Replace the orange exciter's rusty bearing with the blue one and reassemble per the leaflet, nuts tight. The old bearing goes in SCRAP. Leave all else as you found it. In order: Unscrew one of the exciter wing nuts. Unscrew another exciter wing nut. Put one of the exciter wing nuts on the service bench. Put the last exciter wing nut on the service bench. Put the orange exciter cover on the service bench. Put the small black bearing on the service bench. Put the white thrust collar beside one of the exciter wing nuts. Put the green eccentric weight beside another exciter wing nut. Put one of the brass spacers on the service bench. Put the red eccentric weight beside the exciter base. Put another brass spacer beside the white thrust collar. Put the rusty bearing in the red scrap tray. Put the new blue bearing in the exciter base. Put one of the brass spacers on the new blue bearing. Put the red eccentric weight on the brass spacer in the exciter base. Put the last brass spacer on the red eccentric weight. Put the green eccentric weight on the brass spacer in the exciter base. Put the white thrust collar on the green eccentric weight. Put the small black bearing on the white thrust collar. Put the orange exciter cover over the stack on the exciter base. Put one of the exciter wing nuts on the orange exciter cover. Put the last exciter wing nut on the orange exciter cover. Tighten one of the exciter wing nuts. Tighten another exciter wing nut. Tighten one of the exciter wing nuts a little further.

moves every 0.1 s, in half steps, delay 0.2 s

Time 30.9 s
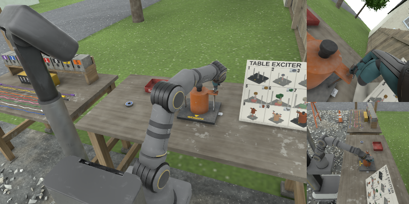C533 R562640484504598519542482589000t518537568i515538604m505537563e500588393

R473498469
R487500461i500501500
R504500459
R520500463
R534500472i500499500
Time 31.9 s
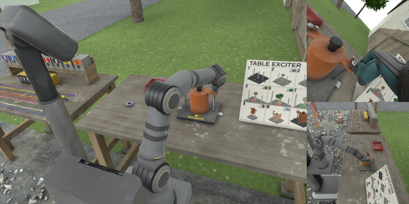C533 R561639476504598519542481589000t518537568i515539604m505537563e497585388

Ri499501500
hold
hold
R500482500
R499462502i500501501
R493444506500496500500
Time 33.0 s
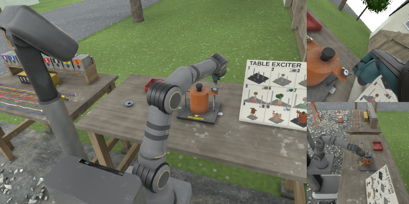C533 R560629480503598519537481591000t518537568i515540604m505537563e498585389

R394486570499474502500
R394502570499474502500
R399518567502474501500
R408528558502476501500
R428532546500480500500
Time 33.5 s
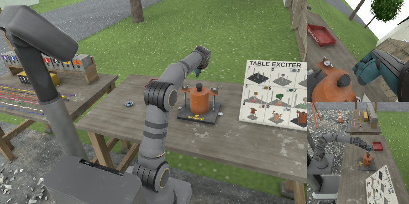C533 R537625495499598519519482597000t518537568i515540605m505537563e495586393

R448530532500486500500
R472522519500492500500
hold
hold
hold
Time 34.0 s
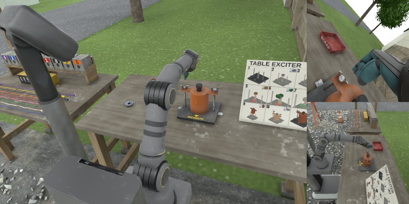C533 R526630501497598519509482598000t518537568i515540605m505537563e494587396

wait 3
R503498499
hold
hold
R498502482
R494506464
R491514448
R490522445
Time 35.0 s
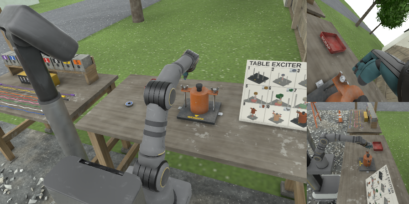C533 R526631501497598519509482598000t518537568i515540605m505537563e494587396

R494534459
R496544477
R501544492
R503538499
R510524502
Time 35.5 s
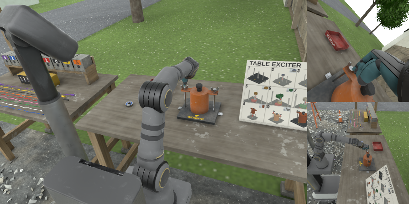C533 R524635492497598519509481598000t518537568i515540605m505537563e491584388

R517512506
R522504510
R524500515
R521500518
R519498524
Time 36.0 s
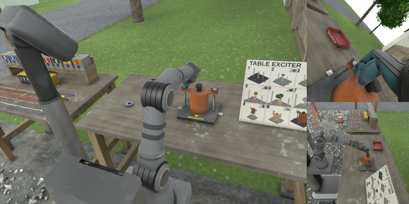C533 R526641493497598519509482598000t518537568i515540605m505537563e493584390

R511500529i499503501
R502500535
R488500534
R474500531i499504501
R463498519i499504501
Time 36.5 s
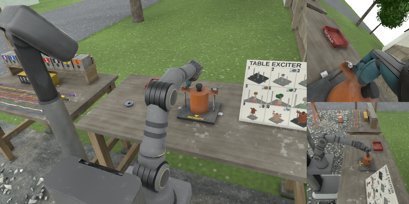C533 R529641497497598519509482598000t518537568i515538604m505537563e495587394

R458498504i499504501
R460500487
R467500473i499504501
R480500463i499504501
R497500456
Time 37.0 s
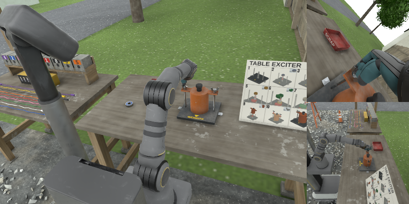C533 R523640501497598519509481598000t518537568i514540605m505537563e493587395

R514498461
R529498468
R541498481i500499500
R549498494i500499500
R546500513i500499500
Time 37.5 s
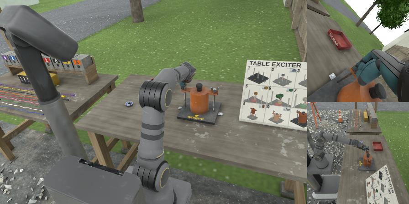C533 R522640493497598519509481598000t518537568i514543605m505537563e491584389

R537500528i500499499
R522500538
R506500543
R487500540i499505502
R471500532i498506503
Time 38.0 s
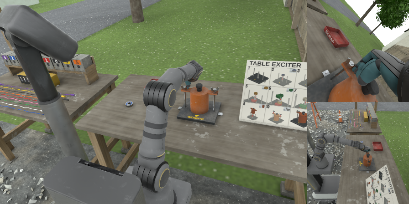C533 R529640496497598519509482598000t518537568i515537603m505537563e495586393

R462500516i499506502
R458498499i499502501
R462498482i500499500
R470498470i500499500
R486500463i500497499
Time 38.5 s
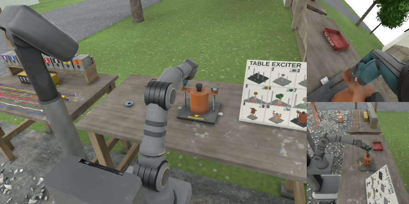C533 R524640501497598519509482598000t518537568i514542605m505537563e494587396

R501500458i500496499
R518500462i500496499
R532498471
R542498485i501494498
R547498500i501495498
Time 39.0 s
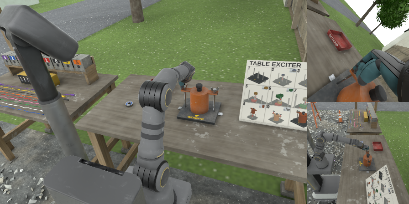C533 R521640494497598519509481598000t518537568i514544606m505537563e491584390

R543498516i501496498
R536498530i500499500
R518500538
R503500539i499503502
R493502530i499502501
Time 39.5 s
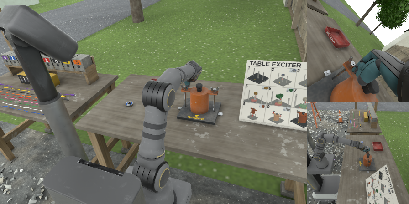C533 R528640494497598519509482598000t518537568i516535602m505537563e494585392

Ri499504501
R497500508i499504501
Ri499504502
Ri499505502
Ri499503501
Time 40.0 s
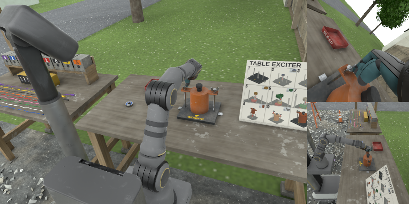C533 R528640499497598519509482598000t518536568i515537603m505537563e495587396

Ri499504501
R497500503
R486500510
R474500514i499502501
R463500508
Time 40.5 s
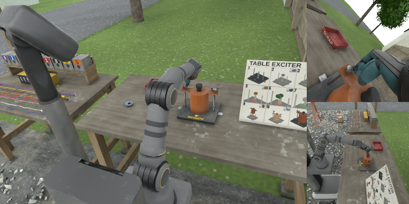C533 R528640500497598519509481598000t518537568i515540604m505537563e495587396

R462500494i499501501
R466500477
R476500466
R492498459
R509498458i500499500
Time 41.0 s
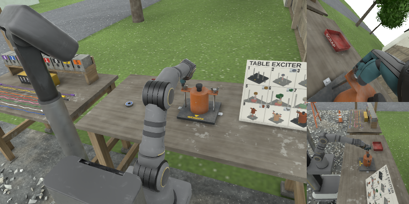C533 R522640500497598519509481598000t518537568i514542605m505537563e493586394

R526498465
R537500475i500497499
R546498491
R547500506i500497499
R540498523i500497499
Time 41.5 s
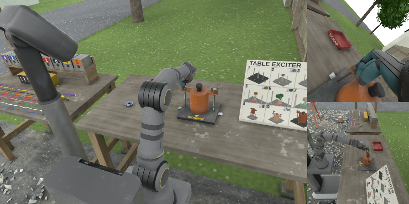C533 R522640493497598519509481598000t518537568i514543605m505537563e491584389

R528500534
R510500542
R493500542i499503501
R476500536
R466500524i499504501
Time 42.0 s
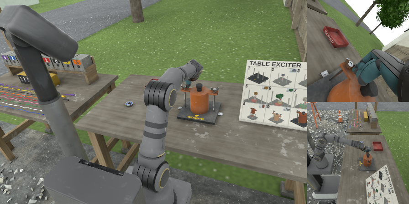C533 R529640497497598519509482598000t518537568i515536603m505537563e495587395

R459500506i499505502
R458498491
R465498474i499503501
R477498464
R494500457i500498499
